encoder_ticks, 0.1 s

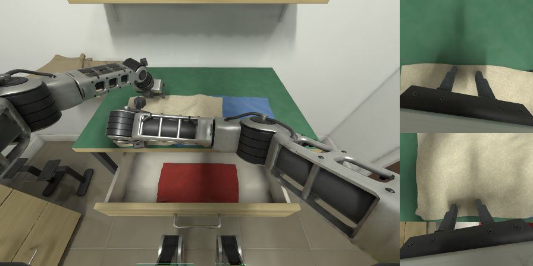R joints 63 -16 -86 71 31 -84 77, 446 187 820, 52 9 -85, 17 -98 0, 43. L joints 79 23 -95 48 76 -46 25, 696 199 819, 53 -7 -85, -14 -99 0, 43. Torso joints 368. Base. Head 0 50. Camera 117 0 1236, 64 0 -77, 0 -100 0
2769,1860,1067,2854,2405,1088,2925,43,2946,2306,963,2594,2909,1525,2329,43,368,0,0,2048,2049,2617

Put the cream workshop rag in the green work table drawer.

2763,1859,1063,2847,2400,1096,2925,43,2941,2303,965,2586,2909,1529,2326,43,368,0,0,2048,2049,2616
